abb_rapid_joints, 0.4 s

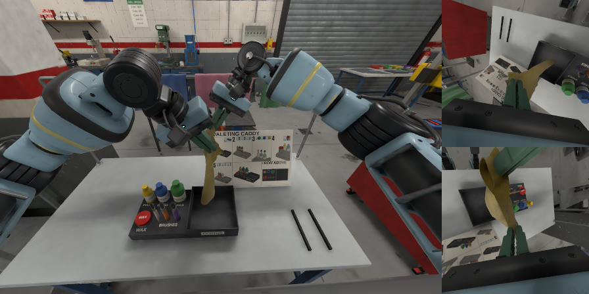R joints 103 18 -73 71 -70 86 -124, 507 -3 1219, -8 52 -85, 0 85 52, 6. L joints 92 26 -57 114 87 -88 90, 395 7 1224, 21 -51 -83, -2 85 -52, 2. Torso joints 516. Base. Camera 99 -4 1454, 79 -4 -62, -5 -100 0
T_ROB_R: MoveAbsJ [102.8,18.0,-73.0,71.5,-69.6,85.8,-124.4], vmax, fine, tool0;
T_ROB_R: g_MoveTo 5.7;
T_ROB_L: MoveAbsJ [91.7,26.3,-57.2,114.2,86.6,-88.0,90.0], vmax, fine, tool0;
T_ROB_L: g_MoveTo 2.3;
Set_torso [516.5];
Set_base [0.0,0.0,0.0];

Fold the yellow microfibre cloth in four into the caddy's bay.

T_ROB_R: MoveAbsJ [101.1,20.4,-75.7,75.1,-72.6,86.3,-124.1], vmax, fine, tool0;
T_ROB_R: g_MoveTo 5.6;
T_ROB_L: MoveAbsJ [91.0,22.2,-62.3,113.2,82.4,-88.8,91.3], vmax, fine, tool0;
T_ROB_L: g_MoveTo 3.1;
